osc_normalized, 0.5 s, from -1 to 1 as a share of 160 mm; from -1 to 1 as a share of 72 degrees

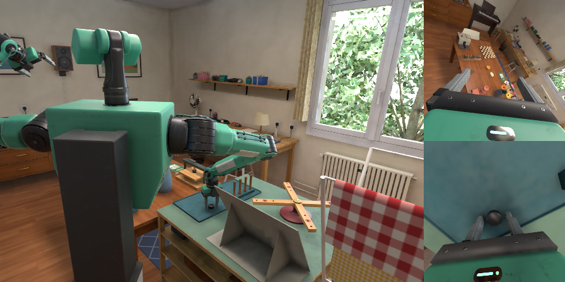R 559 -287 24, 1 0 -100, 35 -94 0, 52. L 468 515 746, 90 0 -44, 19 -89 41, 110. Base. Camera -722 -315 786, 96 3 -29, 4 -100 3

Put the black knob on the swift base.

[-0.002, 0.003, -0.020, 0.000, 0.000, 0.000, 0.78, 0.000, 0.000, 0.000, 0.000, 0.000, 0.000, -1.00, 0.000, 0.000, 0.000]
